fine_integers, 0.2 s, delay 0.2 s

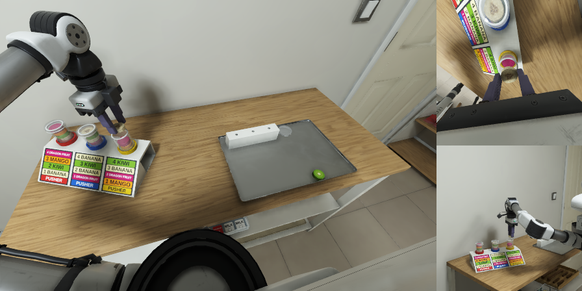R 673 162 178, 0 0 -100, 91 -41 0, 35. Base. Head -15 49. Camera 245 -20 505, 63 -17 -75, -26 -97 0
67289,16168,17820,26321,17080,4,3473,0,0,0,-2653,8528

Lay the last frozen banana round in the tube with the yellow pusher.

67474,16799,17247,26359,17128,101,3185,4,-2,0,-2650,8529
